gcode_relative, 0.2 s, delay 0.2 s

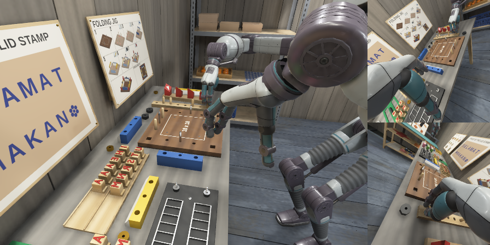R 619 -234 55, 5 7 -100, 57 81 8, 1, tips 22 48 153, 34 69 155, 9 70 154. L 712 338 212, 0 0 -100, -50 86 0, 119, tips 22 14 152, 30 -130 154, 6 -130 154. Camera 893 695 479, -14 -86 -50, -99 15 1

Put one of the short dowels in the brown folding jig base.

T1 G91 G1 X5.7 Y8.9 Z22.2 A0.0 B0.0 C0.0 S0.0
